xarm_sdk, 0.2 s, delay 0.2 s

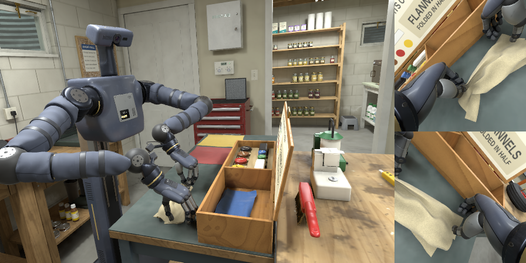R 506 -276 -4, 1 1 -100, 94 34 1, 39, tips 15 20 124, 21 73 125, 4 73 125, -13 74 122, -28 75 109. L 444 -99 9, 1 0 -100, -100 5 -1, 0, tips 16 -41 125, 21 -53 127, 2 -48 125, -13 -47 122, -28 -49 110. Base. Camera 854 -855 432, -41 88 -25, 91 41 -7
right.set_servo_cartesian([506.4, -276.0, -3.7, 179.3, -0.1, 110.1])
right.set_gripper_position(342)
right.move_thumb(14.8, 19.6, 124.2)
right.move_index(20.8, 73.0, 125.2)
right.move_middle(4.1, 73.4, 125.5)
right.move_ring(-12.5, 74.3, 121.9)
right.move_little(-27.6, 75.5, 109.3)
left.set_servo_cartesian([444.1, -98.6, 8.6, -179.2, 0.0, -93.1])
left.set_gripper_position(0)
left.move_thumb(15.7, -41.2, 125.1)
left.move_index(21.1, -53.3, 126.5)
left.move_middle(2.4, -48.3, 125.2)
left.move_ring(-12.8, -46.7, 121.7)
left.move_little(-27.6, -48.9, 109.5)
base.move(0.0, 0.0, 0.0)

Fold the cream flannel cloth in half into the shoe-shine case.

right.set_servo_cartesian([505.0, -276.5, -7.0, 178.7, 0.1, 110.1])
right.set_gripper_position(250)
right.move_thumb(14.8, 24.7, 124.2)
right.move_index(20.8, 67.3, 125.2)
right.move_middle(4.1, 68.4, 125.5)
right.move_ring(-12.5, 67.2, 121.9)
right.move_little(-27.6, 70.5, 109.3)
left.set_servo_cartesian([444.6, -98.9, 8.4, -179.3, 0.0, -93.1])
left.move_thumb(19.7, -77.9, 105.6)
left.move_index(18.8, -28.4, 114.5)
left.move_middle(4.7, -39.6, 120.2)
left.move_ring(-12.7, -46.6, 121.7)
left.move_little(-28.0, -49.5, 109.6)
